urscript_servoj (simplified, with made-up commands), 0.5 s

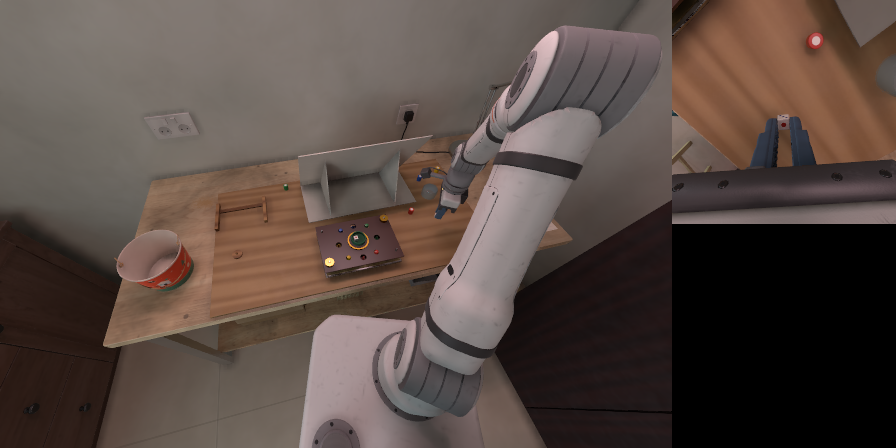R joints 17 30 114 0 35 -93, 523 -140 915, 1 0 -100, 97 -25 1, 12. Torso joints 521. Base. Head 5 54. Camera -3 156 1543, 59 5 -81, 8 -100 0
servoj([0.2943, 0.5305, 1.9884, -0.0004, 0.6154, -1.6157])
rq_move(227)
set_torso([0.521])
set_base([0.000, 0.000, 0.0000])
set_head([0.0833, 0.9431])

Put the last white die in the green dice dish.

servoj([0.0664, 0.3752, 2.1635, 0.0058, 0.6014, -1.7208])
rq_move(234)
set_base([0.000, 0.000, -0.0005])
set_head([0.0819, 0.9429])
